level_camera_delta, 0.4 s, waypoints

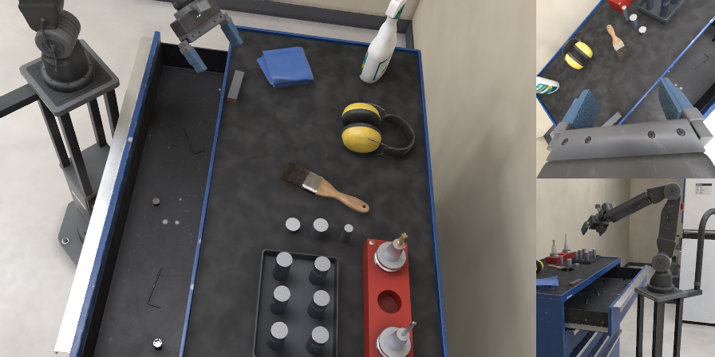R -16 912 893, 59 64 -50, -70 9 -71, 94. Camera 2084, 9 84 53, 99 -10 0

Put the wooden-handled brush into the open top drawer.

R606594429506483523480
